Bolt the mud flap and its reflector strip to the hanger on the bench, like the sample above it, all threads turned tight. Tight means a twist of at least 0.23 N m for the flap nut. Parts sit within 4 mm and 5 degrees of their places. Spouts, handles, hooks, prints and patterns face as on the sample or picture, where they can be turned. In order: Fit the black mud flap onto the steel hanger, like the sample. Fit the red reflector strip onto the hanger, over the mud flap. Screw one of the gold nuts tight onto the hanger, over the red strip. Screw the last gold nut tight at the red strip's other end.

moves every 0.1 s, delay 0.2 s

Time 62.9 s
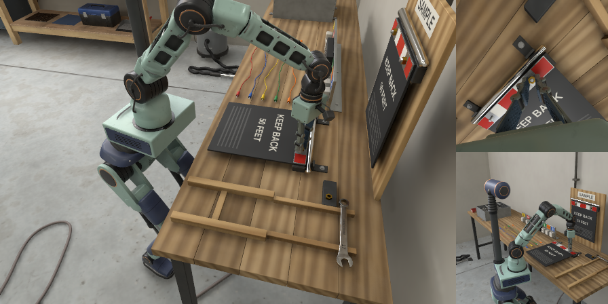C542 R559672450500600500413500452016e481563450

R499501500499546499500
R499501500500546499500
R499501500500546500500
R499501500500547500500
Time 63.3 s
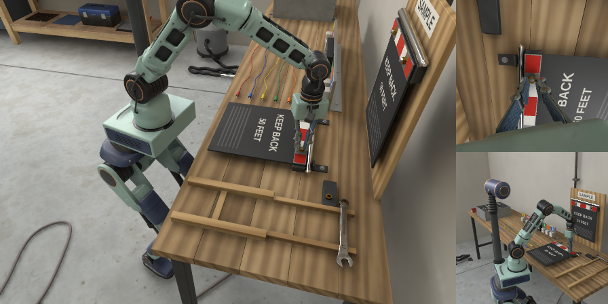C542 R560672450500600499402501519016e482561455

R499501500500547500500
R498501500500547500500
R498501500500546500500
R498501500500547500500
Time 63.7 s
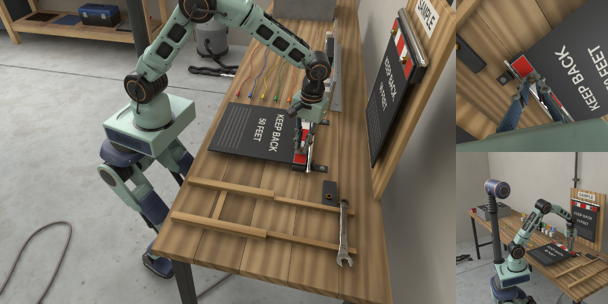C542 R560672450500600499431501572016e483560460

R498501500500546500500
R498501501500546500500
R498502501499546500500
R498502501500547500500
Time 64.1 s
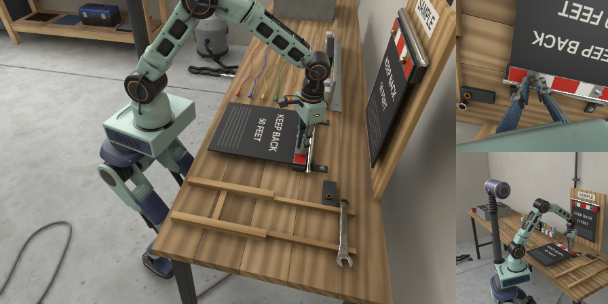C542 R560673450500600499503501600016e484560465

R498501501500546500500
R498501501500546500500
R498502501500547500500
R498502502500546500500
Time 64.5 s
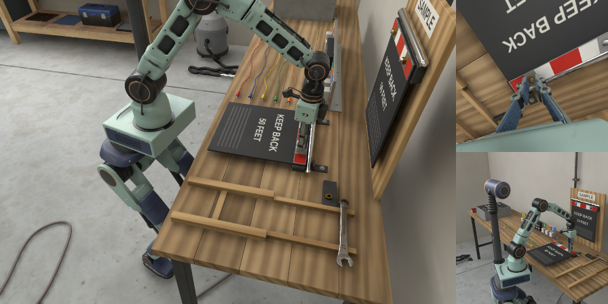C542 R560673450500600499560500580016e485560470

R498502502500546500500
R498502502500546500500
R498502502500547500500
R499502502500547500500
